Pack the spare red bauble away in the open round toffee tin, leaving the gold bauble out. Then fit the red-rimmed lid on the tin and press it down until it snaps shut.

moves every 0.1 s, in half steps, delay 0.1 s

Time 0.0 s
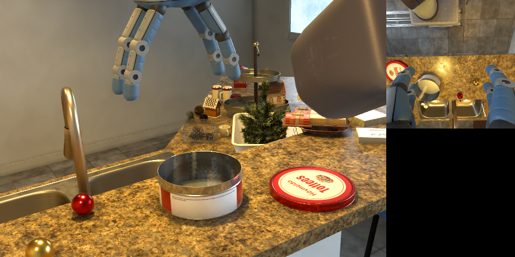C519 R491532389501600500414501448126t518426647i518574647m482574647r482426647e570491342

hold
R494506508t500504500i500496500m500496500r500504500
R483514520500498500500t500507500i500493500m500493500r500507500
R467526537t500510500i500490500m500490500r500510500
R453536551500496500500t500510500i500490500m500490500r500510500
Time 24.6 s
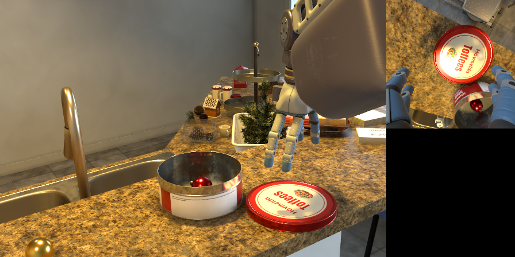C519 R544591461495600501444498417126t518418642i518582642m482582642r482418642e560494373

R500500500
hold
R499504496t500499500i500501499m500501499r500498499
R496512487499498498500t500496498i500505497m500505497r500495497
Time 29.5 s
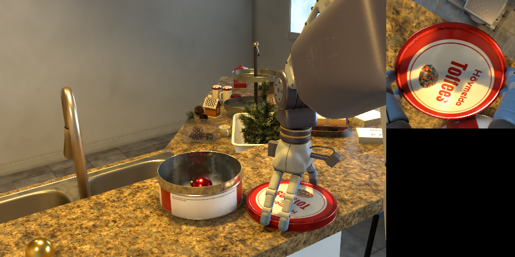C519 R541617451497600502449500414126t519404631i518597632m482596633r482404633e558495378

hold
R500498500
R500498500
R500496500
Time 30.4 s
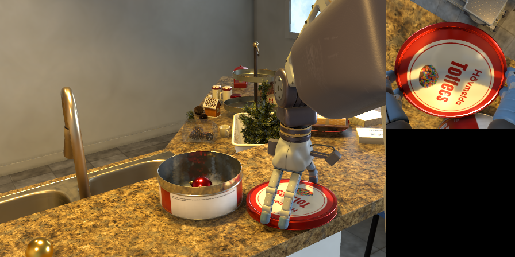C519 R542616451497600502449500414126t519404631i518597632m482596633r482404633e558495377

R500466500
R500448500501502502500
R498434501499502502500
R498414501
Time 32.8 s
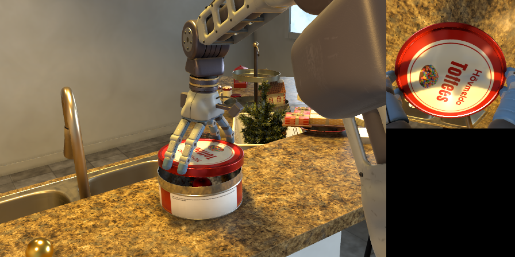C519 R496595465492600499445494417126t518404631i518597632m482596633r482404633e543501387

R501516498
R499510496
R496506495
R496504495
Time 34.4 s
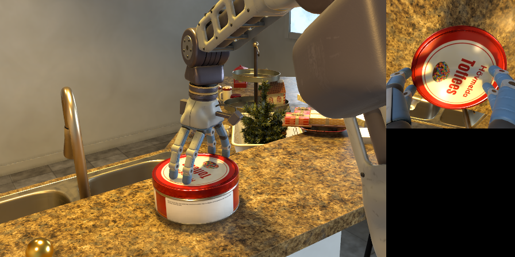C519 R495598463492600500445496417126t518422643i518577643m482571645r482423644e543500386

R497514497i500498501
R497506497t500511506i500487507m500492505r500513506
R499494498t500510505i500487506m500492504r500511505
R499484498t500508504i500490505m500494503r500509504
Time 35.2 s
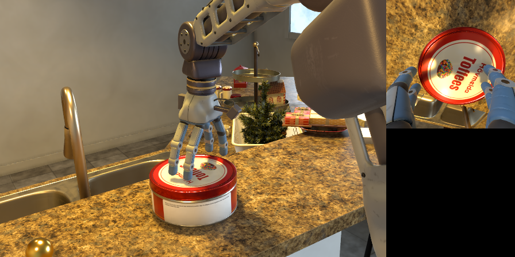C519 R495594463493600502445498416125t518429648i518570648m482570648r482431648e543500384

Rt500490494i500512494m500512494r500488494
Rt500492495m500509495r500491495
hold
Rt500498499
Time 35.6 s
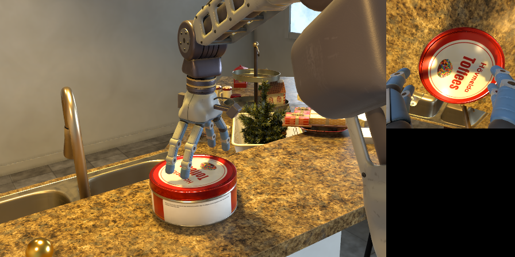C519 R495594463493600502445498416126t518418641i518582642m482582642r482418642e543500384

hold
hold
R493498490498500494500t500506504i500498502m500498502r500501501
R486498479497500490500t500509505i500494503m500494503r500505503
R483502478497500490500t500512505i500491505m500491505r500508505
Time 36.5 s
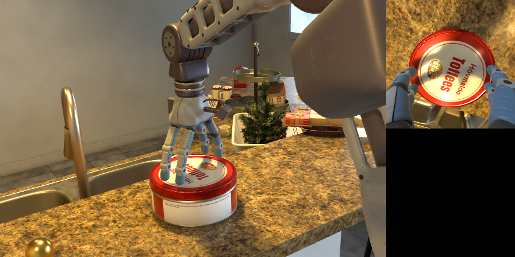C519 R492595458500600500445500416126t518430647i518575646m482575646r482428646e540500383

R500518500t500498499i500496500m500496500r500502500
R500518500t500502501i500495502m500495502r500505502
R500524500t500511503i500484505m500484505r500517505
R500524500t500520504i500471506m500471506r500529505
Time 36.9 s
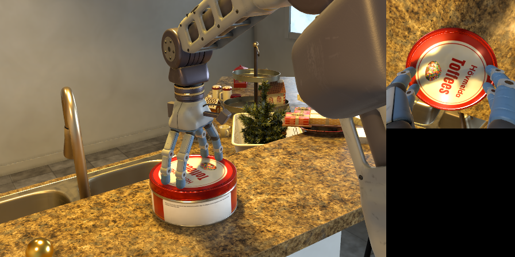C519 R492596458500600500445500417126t518428646i518572646m482572646r482429646e540500384

Ri500470506
hold
Rt500512502i500479504m500480503r500519503
Rt500504501i500489502m500490502r500508502
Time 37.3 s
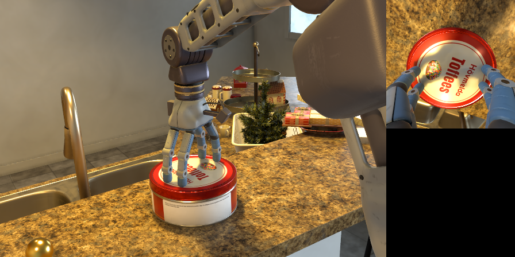C519 R492595458500600500445500416112t518437648i518565649m482564649r482438649e540500384

R502536499t500501500i500493501m500495501r500504501
R502540499t500499499i500496500m500498500r500501500
Rt500497499i500498500m500500499r500499500
R502540499t500496499i500499500m500501499r500497499
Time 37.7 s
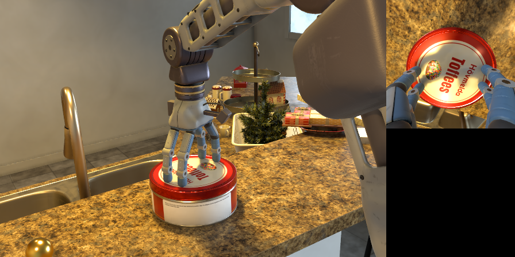C519 R492596458499600501445500416112t518437648i518566648m482564648r482438648e540500384

Ri500501501m500502500r500496500
Rt500496500i500501501m500503500
R502540499t500497500m500503500r500495500
R501546498i500502499m500504499r500494499
R501552498i500502500
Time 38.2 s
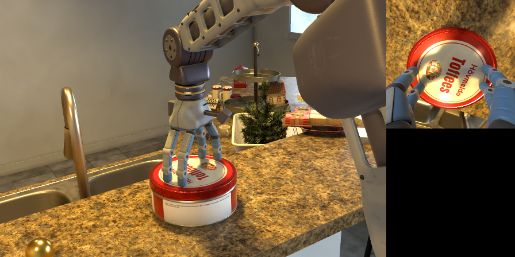C519 R492596458499600501445500416119t518432648i518566647m482566648r482438648e540500384

hold
hold
R502536499r500494500
R502520499498498499500t500499499i500503500m500501500r500493499
R501502498t500491496i500511497m500509497r500485496
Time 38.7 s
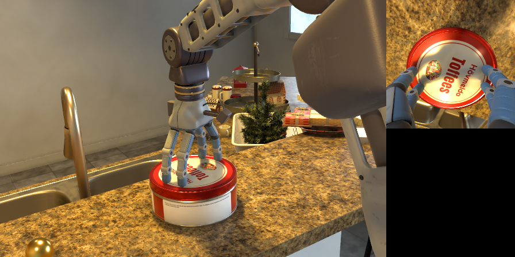C519 R492596458500600500445500416120t518431647i518567647m482568647r482438648e540500384

R499486498t500477488i500526489m500524489r500470488
R500468500498498501500t500474484i500532483m500531483r500465483
R501464502t500477484i500525484m500525484r500474484
R501478502500498500500m500514490
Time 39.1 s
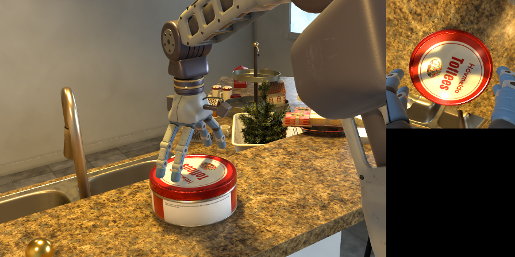C519 R492592458500600500446500416126t518407634i518594636m482593636r482405635e541500383

Rt500495495
hold
hold
R498514501501502502500
R496530501504504505500
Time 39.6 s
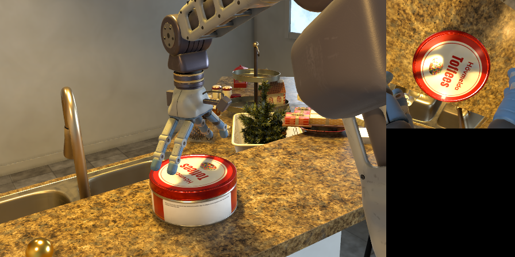C519 R492590458500600500447500415126t518399627i518601629m482603629r482402633e541499382

R499544502504504505500
R499544502
R499538502
R500526500
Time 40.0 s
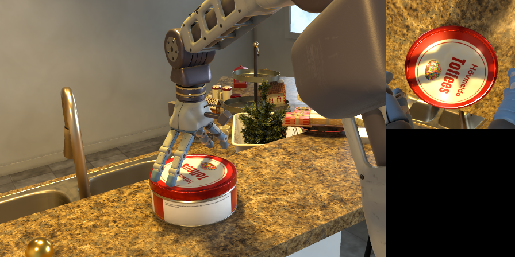C519 R491599459497600501445500416126t518399627i518601629m482603629r482402633e540500384

R502520499
R500518500
R498512501
Rr500496495
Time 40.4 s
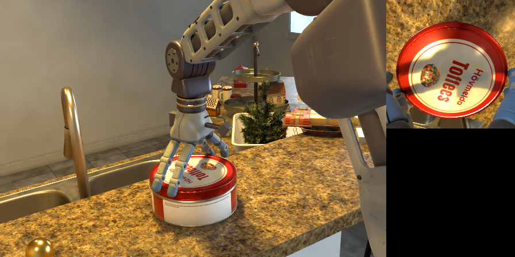C519 R491602459497600502445500416126t518399627i518601629m482603629r482401632e540501385

Rr500497495
Rt500502502i500501500m500498501r500497496
Rt500506505i500500501m500494504r500498497
Rt500509507i500499500m500490505
Rt500510509i500499501m500501500
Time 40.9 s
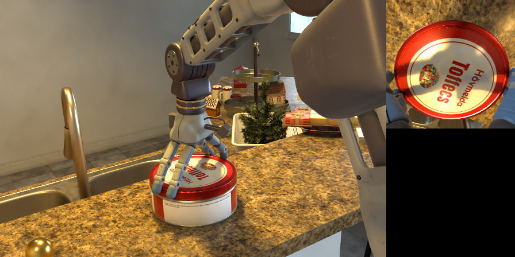C519 R491603459497600502445500416126t518403630i518603629m482600630r482399631e539501385

Rt500502501i500498501m500499501r500501500
Rt500503501i500496503m500497502r500503501
Rt500501499i500495504m500493505
Rr500501500
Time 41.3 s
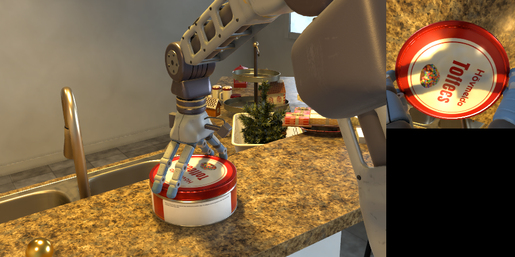C519 R491603459497600502445500416126t519404631i518602629m482600630r482401632e540501385

Rt500502501m500495503
hold
hold
Rt500504503i500494505m500493505r500504502
Rr500504502
Ri500494504r500504502
Rr500503502
hold
Ri500495504
hold
hold
hold
R500502500
hold
R500500500
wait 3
Rt500502501i500497502m500496503r500501500
Rt500499500i500501500m500500501r500499500
Rm500501500
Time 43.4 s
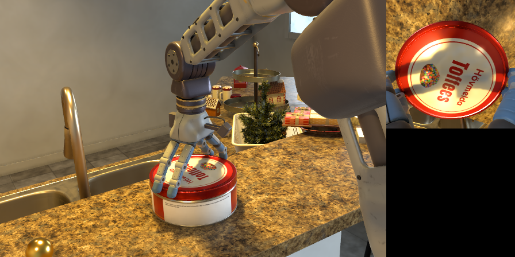C519 R491602459497600502445500416126t519404631i518601630m482599631r482401632e540501385

Rt500499499i500501500m500501499
Rt500499499m500501499
Rt500498498m500502498
Rt500498498i500499500
hold
Rt500499499
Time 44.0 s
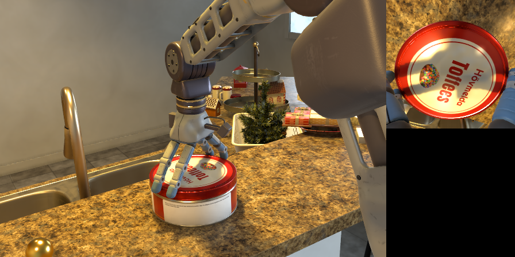C519 R491602459497600501445500416126t519401628i518602629m482602629r482400632e540501385

R500502500
R499502498t500504504i500497502m500496503r500501500
Rt500508507i500493505m500492505r500505502
Rt500510509i500499500m500489507r500498497
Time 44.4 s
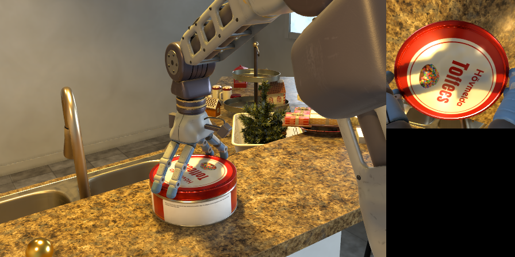C519 R491603458497600502445500416126t519401629i518601629m482601629r482400632e540501385

Rt500502501i500498501m500499500r500499498
Rt500503501i500497503m500499501r500501501
hold
Rr500501501
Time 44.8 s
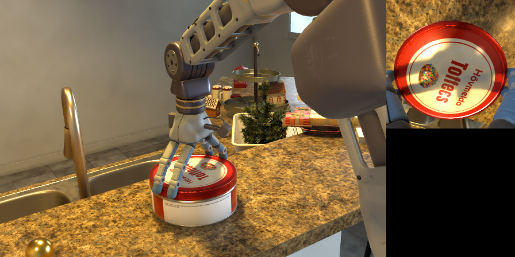C519 R491603458497600501445500416126t519403630i518600630m482599631r482401631e540501385

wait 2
Rt500509505i500488508m500489507r500509506
Rt500518510i500475514m500476514r500522513
R500502500t500527513i500460518m500461518r500536517
Ri500461518
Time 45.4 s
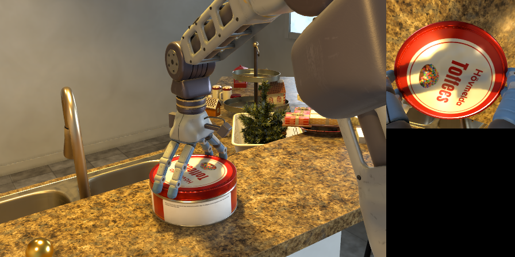C519 R491602458497600501445499416126t519405631i518598632m482597632r482404633e540501385

Rr500535516
Rt499526512
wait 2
R500504500
hold
R500502500
hold
R500500500
hold
R500498500
hold
R500498500
hold
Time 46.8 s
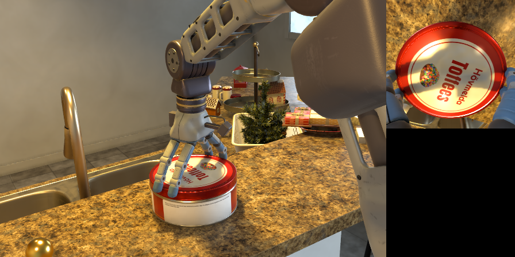C519 R491602458497600501445499416126t519405632i518597632m482597633r482405634e540501385

hold
R499502498502500499500i500464517m500465516r500529514
Rt500524511i500461515m500463514r500533512
Rt500524510i500458512m500461511r500535508
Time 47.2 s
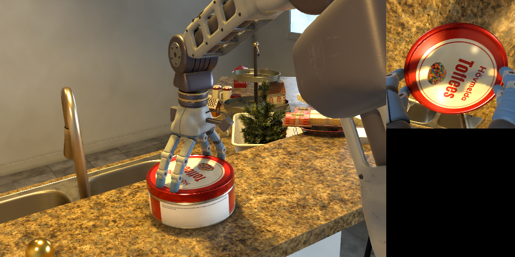C519 R491599459494600499445496416126t519418639i518589638m482585639r482418642e541500385

R499518498t500524509i500458511m500460509r500536507
R499520498t499527508i500455510m500457509r500538506
Rt499522506i500461510m500463509r500530506
Rt499513505i500474509m500477508r500517505
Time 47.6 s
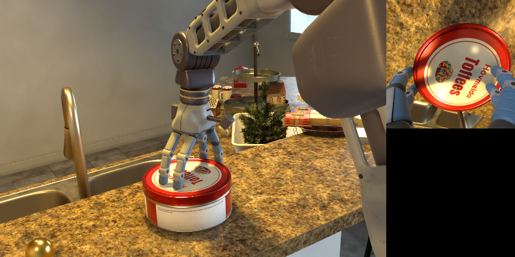C519 R491598459493600497445493417126t519429646i518578642m482575644r482430646e541501386

Rt500505503i500483507m500486506r500507503
Rt500502502i500489505m500492504r500502501
Rt499500500i500493503m500495502r500498499
Rt500498499i500495502m500498501r500496498
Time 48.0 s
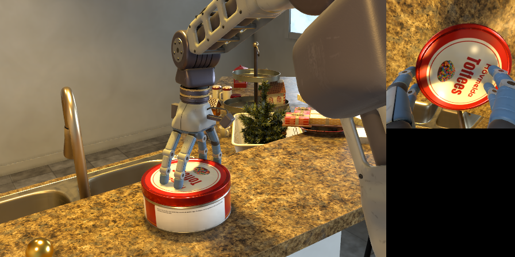C519 R491598459492600496445493416126t519430648i518577644m482574646r482431647e541501386

Rt500505500i500490505m500493503r500502502
Rt500505500i500491504r500502502
R498524494t500503500i500492503m500495502r500501501
R498520494t500493497i500500499m500503498r500492496
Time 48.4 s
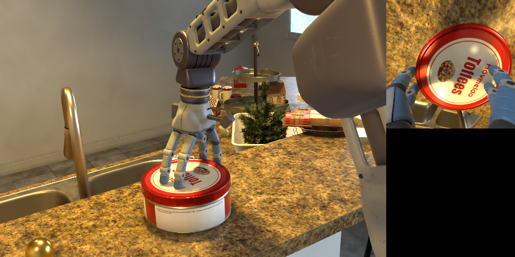C519 R491598459492600496446493416126t519430647i518577644m482574646r482430648e541501386

R498514494t500496500i500497502m500500501r500496499
R499508496t500492498i500502500m500505498r500492497
R496502495t500500502i500495504m500499502r500501501
R495498491t500498499i500497502m500501500r500499499
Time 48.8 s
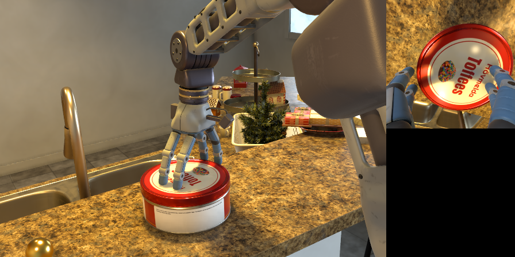C519 R491598458494600498445495417126t519425645i518579643m482576645r482424645e541500385

R491496482t500496498i500501500m500504498r500496498
R486500475t500491495i500507496m500510494r500491495
R484504475t500489493i500513492m500511493r500489493
R488508481t500489492i500516488m500512492r500489492
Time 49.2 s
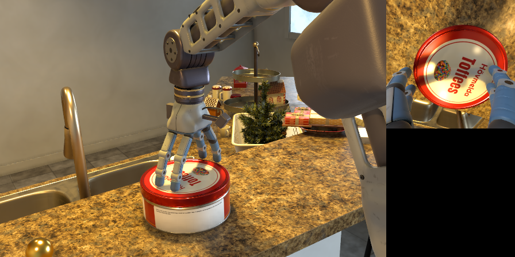C519 R490597456496600500445498416126t519419643i518579644m482580643r482420643e541499382

R492512488t500489491i500518486m500511492r500488492
R496518495t500489491i500513491m500512492r500487492
R500520500t500490491i500510494m500512492r500487492
R501520502r500492494
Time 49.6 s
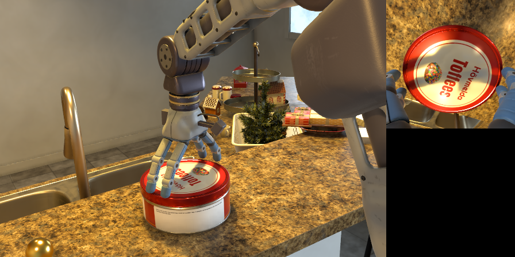C519 R488600453497600501445499416126t519404631i518597632m482596633r482404633e540499381

R503514503
R504508507
R508502514
R512502519i500498501
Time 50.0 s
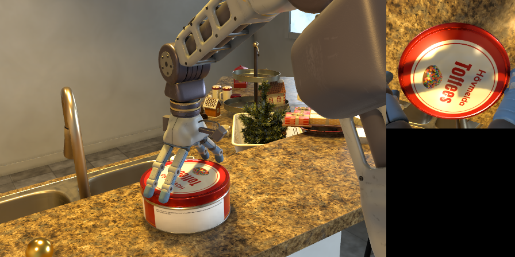C519 R489602454497600501445499416126t519400627i518604627m482603628r482399630e540500383

R515502523m500499501
R515500523i500498502
R515500523
R514502519
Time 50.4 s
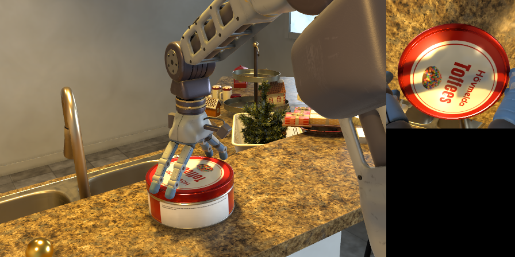C519 R491602458496600501445499416126t519400627i518602628m482603628r482399630e540500384

R509502516
R505500511i500497502
Rm500498502
Rm500497502
